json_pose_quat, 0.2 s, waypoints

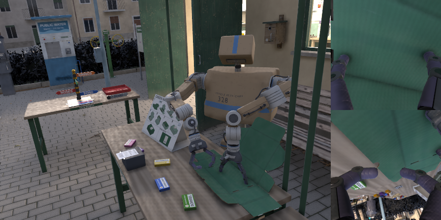R 529 15 104, 28 46 -84, -53 80 27, 34, tips 0 -20 127, 0 30 130. L 452 130 55, 0 0 -100, -27 -96 0, 126, tips 0 76 145, 0 -75 146. Base. Camera 1495 507 800, -76 -56 -33, -56 82 -8
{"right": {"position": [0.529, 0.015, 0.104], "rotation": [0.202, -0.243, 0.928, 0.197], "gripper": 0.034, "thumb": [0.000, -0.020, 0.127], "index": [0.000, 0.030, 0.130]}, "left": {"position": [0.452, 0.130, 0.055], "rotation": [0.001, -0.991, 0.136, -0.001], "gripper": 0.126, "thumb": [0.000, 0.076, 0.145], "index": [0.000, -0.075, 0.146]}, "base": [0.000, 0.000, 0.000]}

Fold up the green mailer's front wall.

{"right": {"position": [0.547, 0.003, 0.087], "rotation": [0.203, -0.240, 0.929, 0.197], "gripper": 0.044, "thumb": [0.000, -0.030, 0.129], "index": [0.000, 0.031, 0.131]}, "left": {"position": [0.451, 0.130, 0.044], "rotation": [-0.001, -0.991, 0.134, 0.001], "gripper": 0.119, "thumb": [0.000, 0.070, 0.147], "index": [0.000, -0.065, 0.149]}}
